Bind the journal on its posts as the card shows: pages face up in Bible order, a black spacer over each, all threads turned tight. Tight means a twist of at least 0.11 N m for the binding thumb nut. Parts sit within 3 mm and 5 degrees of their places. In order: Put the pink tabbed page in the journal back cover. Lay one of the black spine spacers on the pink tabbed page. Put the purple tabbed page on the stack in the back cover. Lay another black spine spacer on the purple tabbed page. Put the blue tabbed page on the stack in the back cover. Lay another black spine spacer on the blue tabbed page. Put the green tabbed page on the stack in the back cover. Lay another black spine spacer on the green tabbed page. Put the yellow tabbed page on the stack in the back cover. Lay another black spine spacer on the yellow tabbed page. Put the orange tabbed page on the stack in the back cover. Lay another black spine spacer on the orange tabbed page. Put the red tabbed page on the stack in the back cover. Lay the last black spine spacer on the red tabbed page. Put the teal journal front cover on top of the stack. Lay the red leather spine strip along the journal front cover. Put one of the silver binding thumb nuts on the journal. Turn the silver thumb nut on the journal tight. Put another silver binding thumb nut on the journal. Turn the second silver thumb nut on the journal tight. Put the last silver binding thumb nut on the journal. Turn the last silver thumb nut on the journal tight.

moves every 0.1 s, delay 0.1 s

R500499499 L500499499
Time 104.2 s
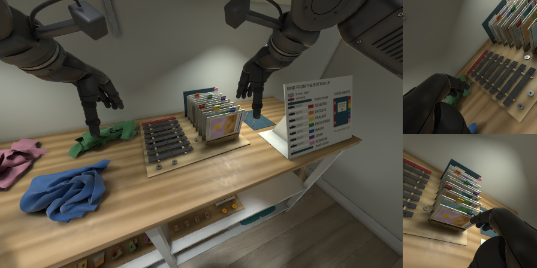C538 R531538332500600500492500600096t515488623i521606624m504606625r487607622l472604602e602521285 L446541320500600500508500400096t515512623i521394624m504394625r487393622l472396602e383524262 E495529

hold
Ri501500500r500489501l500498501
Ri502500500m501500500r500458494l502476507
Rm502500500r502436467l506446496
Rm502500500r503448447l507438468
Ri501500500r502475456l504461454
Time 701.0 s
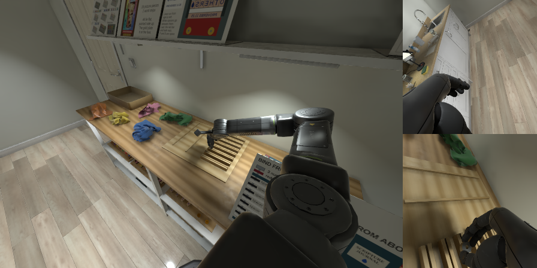C538 R515634392500600500483500598012t515533624i524560625m506560625r490543556l478541551e586560336 L381570216500600500596500471096t515512623i521394624m504394625r487393622l472396602e397554137 E457539

R511496493499480500500
R511496493499480500500
R511495492500480500500
R512495493500480500500
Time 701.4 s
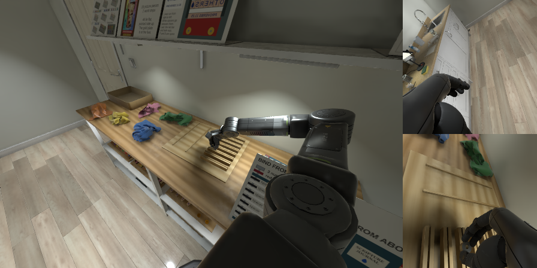C538 R519633389500600499456501590012t515533624i524560625m506560625r490543556l478541551e593558330 L381570216500600500596500471096t515512623i521394624m504394625r487393622l472396602e397554137 E457539

R512495492500480500500
R512496492500480500500
R512496492500480500500
R512496492500480500500
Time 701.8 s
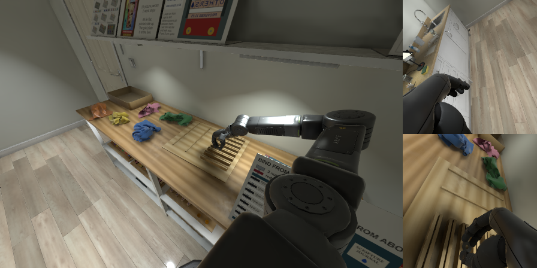C538 R524631385500600499433501574012t515533624i524560625m506560625r490543556l478541551e599556325 L381570216500600500596500471096t515512623i521394624m504394625r487393622l472396602e397554137 E457539

R512495492500480500500e510500490
R511495492499480500500
R511496492499480500500
R512496491500480500500
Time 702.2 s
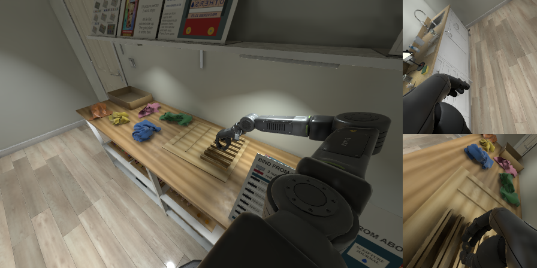C538 R529629382500600499415501553012t515533624i524560625m506560625r490543556l478541551e602555320 L381569216500600500596500471096t515512623i521394624m504394625r487393622l472396602e397554137 E457539

R512496491500480500500t499510497
R512496491500480500500
R512496491500480500500
R512496491500480500500
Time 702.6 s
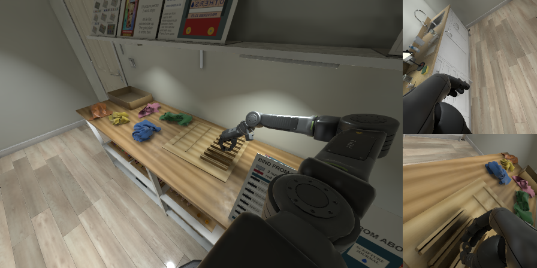C538 R534628378500600499404500528012t514533624i523560625m506560625r490543556l478541551e604555318 L381569216500600500596500471096t515512623i521394624m504394625r487393622l472396602e397554137 E457539

R512497492499480500500
R511497492499480500500
R511497491500480500500
R511497491500480500500
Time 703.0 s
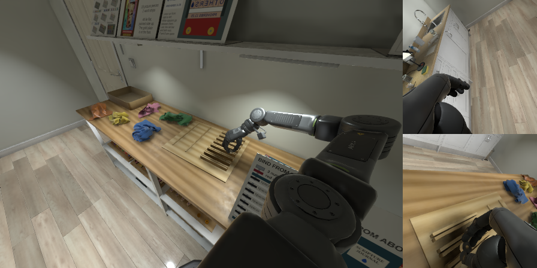C538 R540627374500600499400500501012t514533624i523560625m506560625r490543556l478541551e604556317 L381569216500600500596500471096t515512623i521394624m504394625r487393622l472396602e397554137 E457539

R512497491500480500500
R511497492500480500500
R511498492500480500500
R511498491499480500500
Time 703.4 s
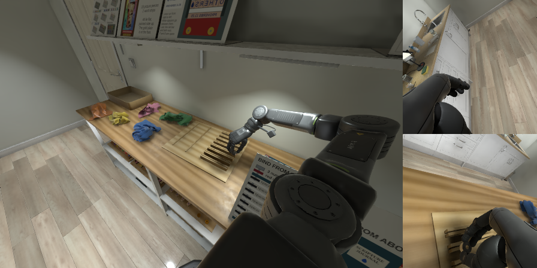C538 R545626371500600500404500473012t514533624i523560625m506560625r490543556l478541551e604556318 L381569216500600500596500471096t515512623i521394624m504394625r487393622l472396602e397554137 E457539

R511498491499480499500
R511498491500480499500
R511499491500480499500
R511499491500481500500
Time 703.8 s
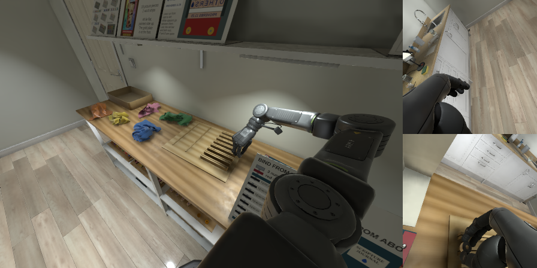C538 R550625367500600500415500447012t514533624i523560625m506560625r490543556l478541551e603556319 L381569216500600500596500471096t515512623i521394624m504394625r487393622l472396602e397554137 E457539

R510499491499481500500
R510499491499480500500
R510500492500480499500
R510500492500480499500
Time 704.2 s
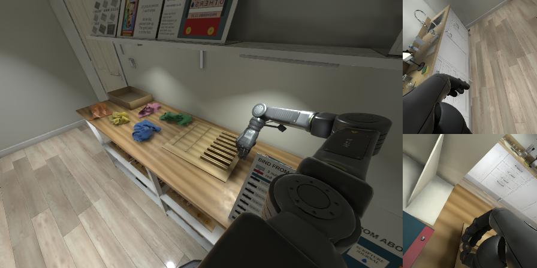C538 R554625363500600499433499426012t514533624i523560625m506560625r490543556l478541551e602556320 L381569216500600500596500471096t515512623i521394624m504394625r487393622l472396602e397554137 E457539

R510500491500480500500
R509500491500480500500
R510501491500481500500
R510501491500481499500e500503500 Le500499500
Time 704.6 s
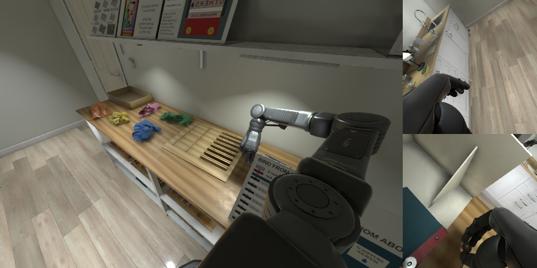C538 R559626359500600500456500410012t514533624i523560625m506560625r490543556l478541551e602556321 L381569216500600500596500471096t515512623i521394624m504394625r487393622l472396602e397554137 E457539

R510501491499480499500e501503499
R509502492500480500500
R509504491500480500500
R509506491500481500500
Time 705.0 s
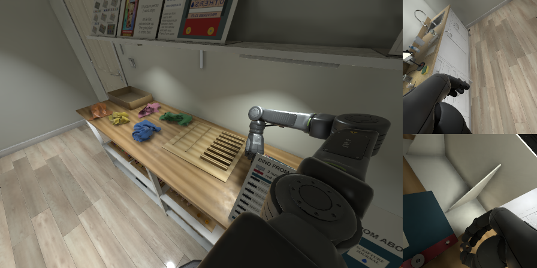C538 R563627356500600500482500402012t514533624i523560625m506560625r490543556l478541551e602556320 L381569216500600500596500471096t515512623i521394624m504394625r487393622l472396602e397554137 E457539

R508508491500482499500
R507512493500484499500
R506515495500487500500
R503514497500492500500
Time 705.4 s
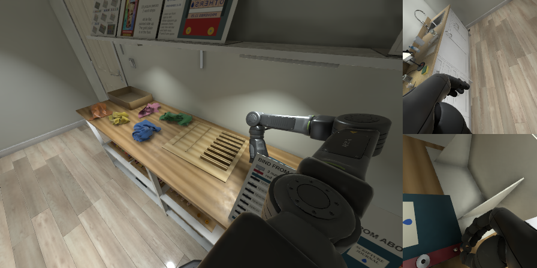C538 R567631352500600500506500400012t514533624i523560625m506560625r490543556l478541551e602556320 L381569216500600500596500471096t515512623i521394624m504394625r487393622l472396602e397554137 E457539

R501511498
R500507500
hold
hold
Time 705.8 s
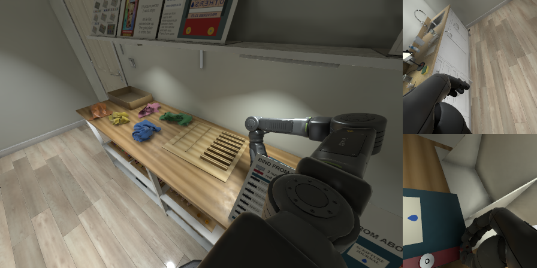C538 R568635352500600500511500401012t514533624i523560625m506560625r490543556l478541551e602556321 L381569216500600500596500471096t515512623i521394624m504394625r487393622l472396602e397554137 E457539

R498499500500499500500
hold
R498499501499500500500
R498500501
R498502502498500501500
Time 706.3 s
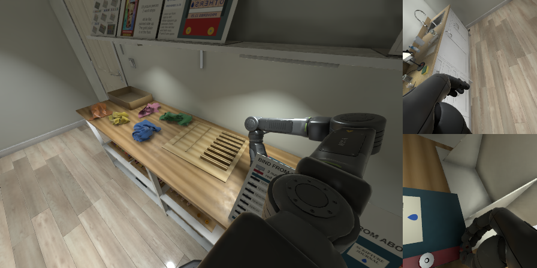C538 R568635352500600500512500401012t514533624i523560625m506560625r490543556l478541551e602556321 L381569216500600500596500471096t515512623i521394624m504394625r487393622l472396602e397554137 E457539

R498503502
R499503502498500501500
R499503501
R499503500
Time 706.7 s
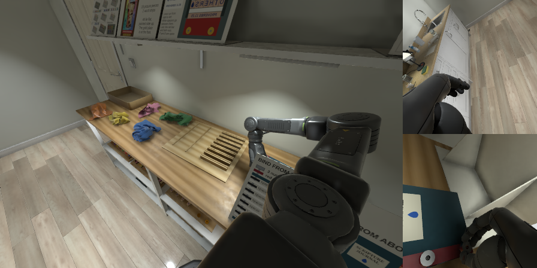C538 R567636352499600498512498401012t514533624i523560625m506560625r490543556l478541551e600556322 L381569216500600500596500471096t515512623i521394624m504394625r487393622l472396602e397554137 E457539

R499502500
R499502501
hold
R499501500
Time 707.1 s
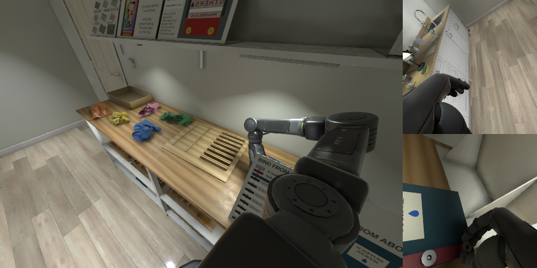C538 R567638352498600497512497401012t514533624i523560625m506560625r490543556l478541551e600557323 L381569216500600500596500471096t515512623i521394624m504394625r487393622l472396602e397554137 E457539

hold
hold
R498500500502501499500t501512497i499494498
R498500500503504498500t501513496
R498499500502514498500m500494498
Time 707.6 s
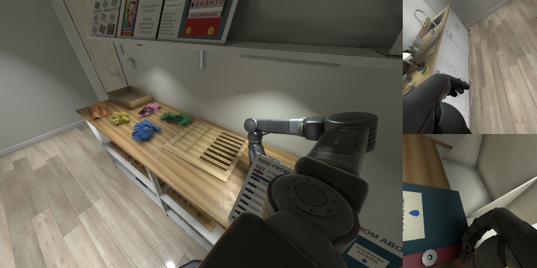C538 R567638352499600499511499401012t514533624i524560625m506560625r490543556l478541551e601556322 L381569216500600500596500471096t515512623i521394624m504394625r487393622l472396602e397554137 E457539

R499499500501526499500i499494498
R500500500500542500500t501511497i499495498
R500500500500553501500t501509498m500495499e518498476
R500499500500559500500m500495498
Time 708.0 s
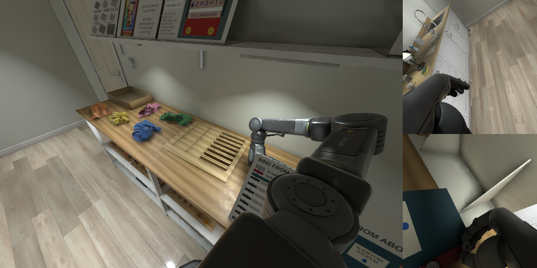C538 R567638352500600500478500403012t514533624i524560625m506560625r490543556l478541551e603556319 L381569216500600500596500471096t515512623i521394624m504394625r487393622l472396602e397554137 E457539

R500500500500560500500t501511497m500494498
R500500500500560500500t501512496i499494498m500493497e522496457
R500500500501559500500t502513496
R500500500501549500500
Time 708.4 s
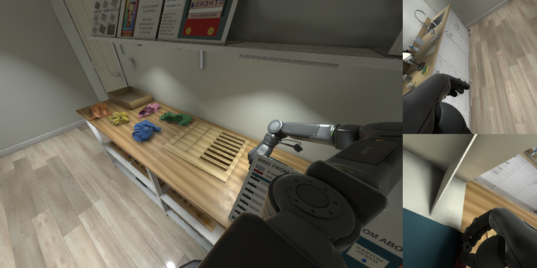C538 R568638352501600499413500451012t514533624i524560625m506561626r490543556l478541551e611554306 L381569216500600500596500471096t515512623i521394624m504394625r487393622l472396602e397554138 E457539

R500500500501538501500t501509498i499495499m500494498
R500500500500523500500t500503499i499498499m500498499
R500500500500508500500t500499500i500501500m500501500
R500501501500489500500t500499500m500501500
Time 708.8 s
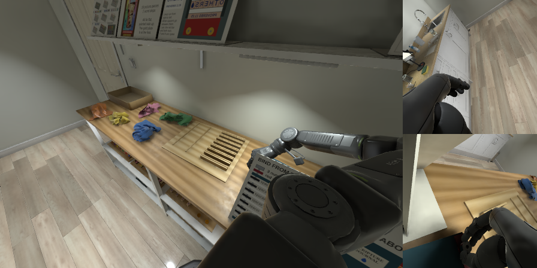C538 R568638352500600499400500505013t513533624i524560625m506562626r490543556l478541551e616552293 L381569216500600500596500471096t515512623i521394624m504394625r487393622l472396602e396554138 E457539

R500501502500473500500t500498500i500502500m500501500
R500501502500462500500t500497500i500502500m500502500
R500500501500457500500t500495500i500505500m500505500r500499501l500499501
R499500501500455500500t501496500i500506500m500504499r500498504l501498503
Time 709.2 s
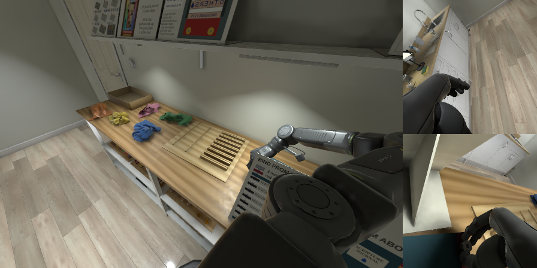C538 R568638352500600500403500475018t513531624i524563625m506564626r490543556l478541551e613554300 L381569216500600500596500471096t515512623i521394624m504394625r487393622l472396602e396554138 E457539

R498499501500454499500i500504500m500503499l501498505
R498499501500454499500t501499500i500501500m500501500r500499507
R498499501500454499500m500499500
R498499501500454500500t501500500r500500504l500500502
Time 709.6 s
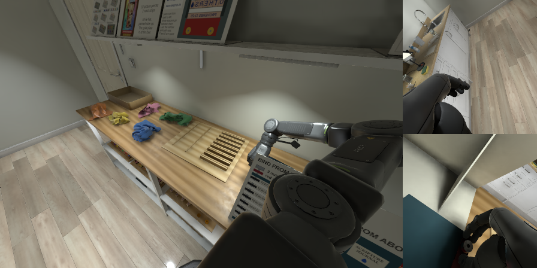C538 R568639352500600500437500422026t514527624i524568625m506568625r490541561l479539555e607555313 L381569216500600500596500471096t515512623i521394624m504394625r487393622l472396602e396554137 E457539

R498499500500456500500t501504500i500498500m500497500r500500503l500500504
R498499500500460499500t501505500i500496500m500495500
R498500500500467499500t500505500i500496500
R498500501499481499500t500504500i499495500m500495500
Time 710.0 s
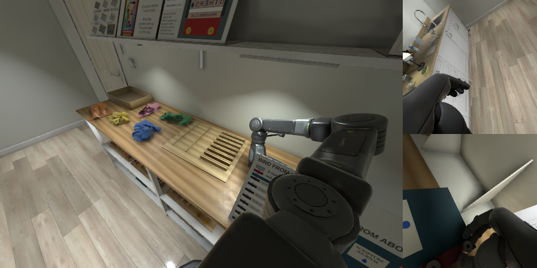C538 R568638352500600501499501400019t515531624i524565625m506564625r490541566l478539560e601556322 L381569216500600500596500471096t515512623i521394624m504394625r487393622l472396602e397554137 E457539

R498499501499496499500t500504500i499495500m501500500
R499499501500513500500t500500499i500498500m500499500
R500500500500527500500t500504498i500499499m500497498r500500499l501500499
R500500500500542500500t501509497i499498498m500494497r500500497l501500497e513500484
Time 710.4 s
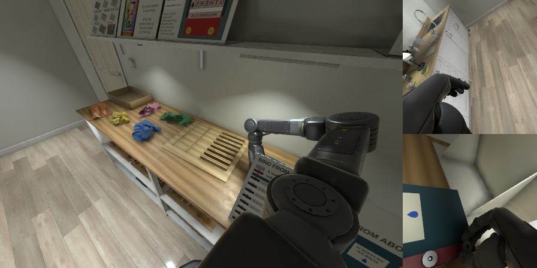C538 R568638352500600500499500400015t515532624i524561626m506563626r490541566l478539560e602556321 L381569216500600500596500471096t515512623i521394624m504394625r487393622l472396602e397554137 E457539

R500499500500553500500i499498499m500495498
R500499500500559500500i499497499r500500497l501500497
R500499499500560500500t501509497i499496499m500494498r500500497l501500497e523495461
R500499499500560500500t501510497
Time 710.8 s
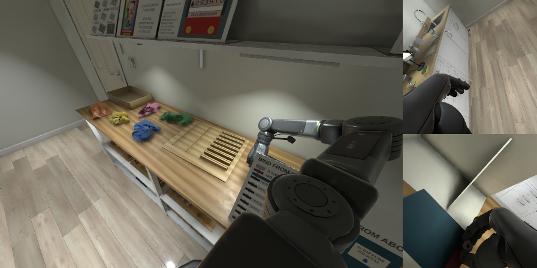C538 R568638352500600500441500420013t515534624i524562625m506563625r490540563l479539557e607555314 L381569216500600500596500471096t515512623i521394624m504394625r487393622l472396602e396554137 E457539

R499499499501558500500i499495499m500493497r500500497l500500498
R499499500501550500500r500500497l500500498
R499498500501539500500t501508498i499496499m499495498r500500498
R499499500500523501500t500503499i500499499m500498499r500500501l501500500
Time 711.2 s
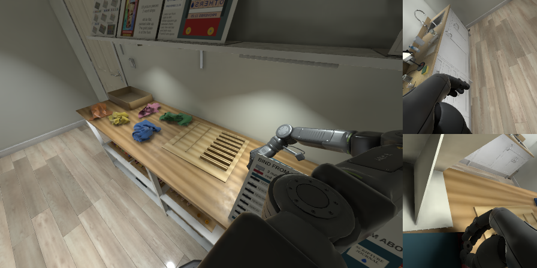C538 R568639352501600500401500485013t515534624i524561625m507562625r490540560l479539554e614553298 L381569216500600500596500471096t515512623i521394624m504394625r487393622l472396602e396554138 E457539

R499499501500508500500t500499500i500501500m500501500l500500501
R499499501500489500500t500499500i500502500m501501500
R499499501501473500500t500498500i500502500m500502500l500500501
R499499501500462500500t500498500i500503500m500502500
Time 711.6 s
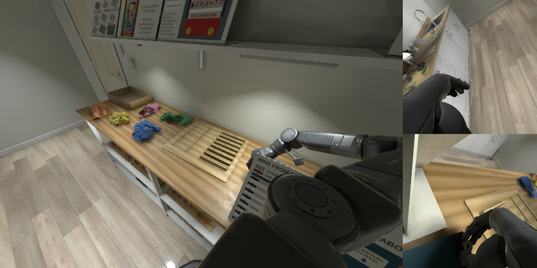C538 R568639352500600500400500499016t515533624i524563625m506564625r491540560l479539554e615552295 L381569216500600500596500471096t515512623i521394624m504394625r487393622l472396602e396554138 E457539

R499500501500457500500t500498500m500502500
R499500502500455500500i500501500
R498499501500454500500t500498500m500501500r500500502l500500502
R498499501500454499500t500497500i500501500r500500503
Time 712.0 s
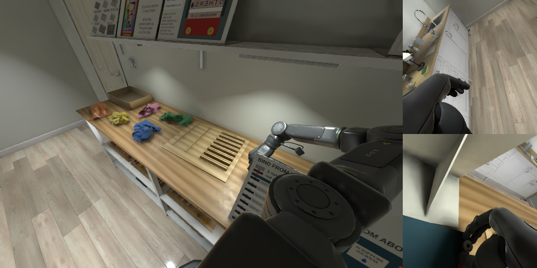C538 R568639352499600501416500446020t515531624i524566625m507566625r491540561l479539555e611555306 L381569216500600500596500471096t515512623i521394624m504394625r487393622l472396602e396554138 E457539

R498499500499454499500r499501503l500499502
R499500500499454499500r500500502l500500502
R498500500500455499500t500502501i500498501m500497500r500500503l500500503
R498499501500459499500t500504501i500496501m500495500
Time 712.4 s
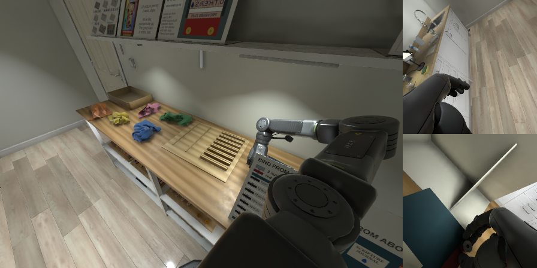C538 R568639352500600500465500406024t515528624i524566625m507567625r490541564l479539557e604556318 L381569216500600500596500471096t515512623i521394624m504394625r487393622l472396602e397554137 E457539

R498499501500467499500i500495500m500495500
R498499500500481500500t500505500i500493500m500495500
R499500500500496500500t501503499i500497499m500498499
R500500501500513500500t501507497i499496498m500497498r500500498l501500498
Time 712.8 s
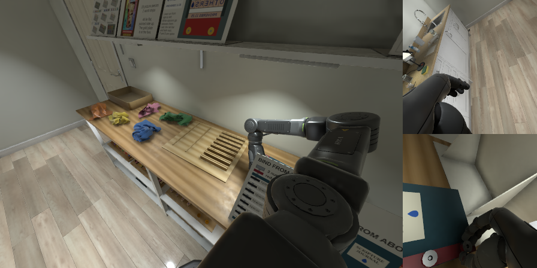C538 R567639352500600500510500401016t515532625i524562626m507563626r490540566l478539560e601556323 L381569216500600500596500471096t515512623i521394624m504394625r487393622l472396602e397554137 E457539

R500500501500527499500t501509497m500497498r500500497e507501491
R500499500500542500500i499496498m499495498l501500497
R500499500500553500500r500500497l501500497
R500499500500559500500t502509498i499495499r500500497e521497469
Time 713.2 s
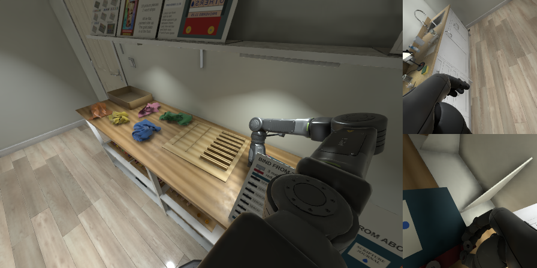C539 R568638352500600500478501403013t514533624i524561625m506562625r490540564l479539557e603555319 L381569216500600500596500471096t515512623i521394624m504394625r487393622l472396602e396554137 E457539

R500499500500560500500t502510497i499494499m500494498l500500498
R500499499500561501500t502511497r500500497l500500498
R500499499500559501500i499493498l500500498
R500499499500550500500r499500497l500501498
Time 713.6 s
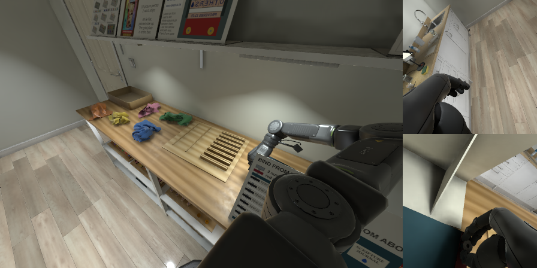C538 R568639352500600500408500460012t514534624i524561625m506562625r491540560l479539554e613554301 L381569216500600500596500471096t515512623i521394624m504394625r487393622l472396602e396554137 E457539

R499499500500538500500l500501498e511496468
R499499500501521500500
R499499500501508500500m500493497r500501498l500501499
Rt502509497m500494497l500501499
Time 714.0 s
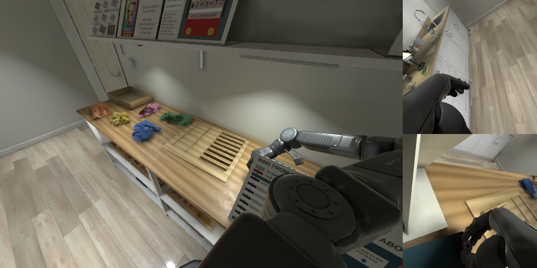C538 R568639352500600500400500503012t514534624i524561625m506562625r490540558l479540552e615553294 L381570216500600500596500471096t515512623i521394624m504394625r487393622l472396602e396554138 E457539

Rt502507498i499495498m500495498
Rr500502499l500501499
R500499500500501500500t501504499i499498499m500498499r500501500
R500499500500502500500t500501500i500500501m500499500r500499500l500500501
R500499501500495500500t500499500i500501500m500501500r500499501l500499501
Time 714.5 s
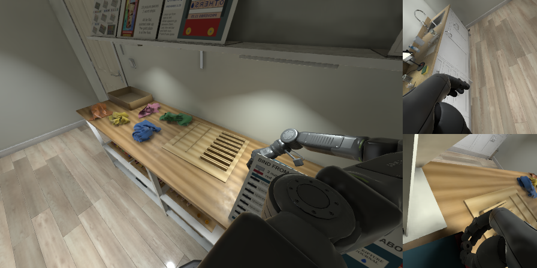C538 R568639352500600500400500504013t514534624i524561625m506562625r490542556l478542551e616553293 L381570216500600500596500471096t515512623i521394624m504394625r487393622l472396602e397554137 E457539

R499499501500481500500t500498500i500501500m500501500
R499499501500467500500t500498500i500502500m500502500
R499500501500459500500t500497500i500502500m500502500
R499500502500456500500t500496500i500503500m500503499
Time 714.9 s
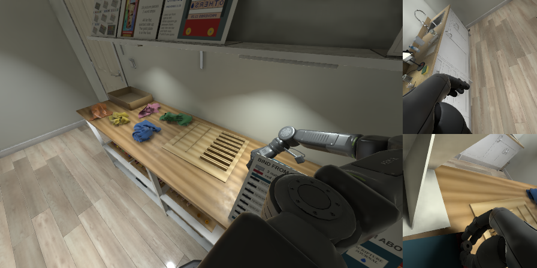C538 R568639352500600500402500481017t514532624i524563626m506565626r490541557l478541552e614554298 L381570216500600500596500471096t515512623i521394624m504394625r487393622l472396602e397554138 E457539

R498499502500455499500t500497500
R498499501499454499500t501497500i500502500m500501500r500500502l501499502
R498499501499454499500r500499506l501499504
R498500501500454499500i499501500l501499503
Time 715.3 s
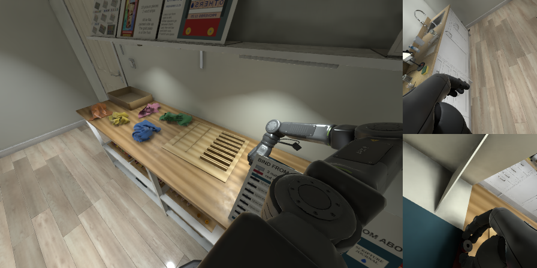C538 R568639352500600500431500427023t514528624i524566626m506567625r490541557l478540552e608556311 L381570216500600500596500471096t515512623i521394624m504394625r487393622l472396602e397554137 E457539

R498500500500455499500r500500503
R498499500500457500500t500504500i499494500m500495500r500500504l500499505
R498499500499463500500i500494500
R498499501500474499500i500494500m500495500
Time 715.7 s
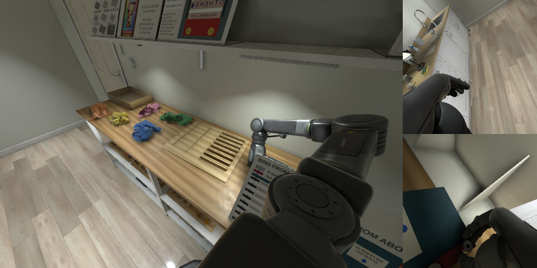C538 R568639352500600500487500401023t515528624i523566626m506566625r490540563l479539556e602556320 L381570216500600500596500471096t515512623i521394624m504394625r487393622l472396602e397554137 E457539

R499499501500488499500t500503501i500496500m500495500
R499499501500504500500t500503500i500499499m500500499
R500500501500519500500t500504500m500500499
R500500501500535500500t500504498i499495498m500496498l501501499e510500489
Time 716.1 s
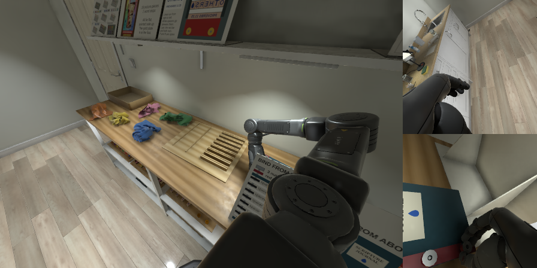C538 R568639352500600500508500400015t515532625i524561626m506562626r490540566l478539560e601557323 L381570216500600500596500471096t515512623i521394624m504394625r487393622l472396602e397554137 E457539

R500500500500549500500t501507497i499493498m500493498r500500497l501500497
R500499500500557500500e520499472
R500499500500560500500t502509498i499494499r500500497l501500497
R500499500500560500500t503510498i499494499m500494498r500500497l501500497
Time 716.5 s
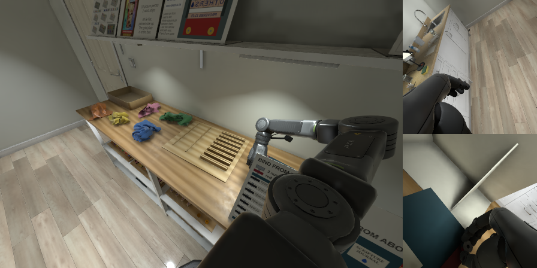C538 R568639352500600500450500414013t514533624i524560625m506562625r490540564l479539558e606556315 L381569216500600500596500471096t515512623i521394624m504394625r487393622l472396602e397554137 E457539

R500499499500560500500t503512497m500493498r500500497
R500499499500555500500i499493498r500500497l500500498e519494454
R500499499501545500500r500500497l500500498
R500499499501531500500t501506499i499497499m500496499r500500499l500500499
